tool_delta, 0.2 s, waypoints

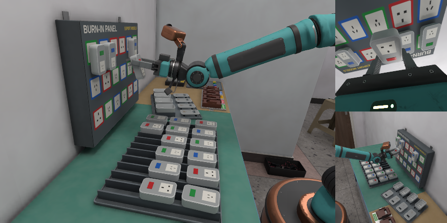R -104 131 773, -98 -14 15, -14 -2 -99, 53. Camera 437, 2 39 92, 100 -4 0

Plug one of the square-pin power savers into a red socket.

R472484521501478497494
